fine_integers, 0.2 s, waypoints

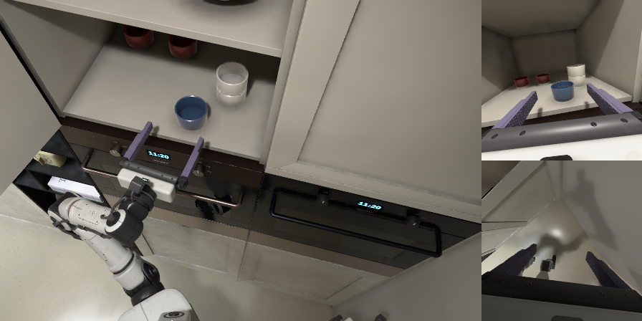R 516 -241 1041, 0 0 -100, 0 -100 0, 128. L 291 411 1592, 76 65 -5, 65 -76 1, 128. Camera 135 -78 2338, 31 40 -86, 85 -52 6
51563,-24134,104146,-31412,21,0,12800,29129,41081,159153,-18676,-6921,-17753,12800

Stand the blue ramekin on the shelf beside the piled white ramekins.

51564,-24131,104153,-31410,19,-9,12800,27485,39640,159707,-18701,-6933,-17721,12800
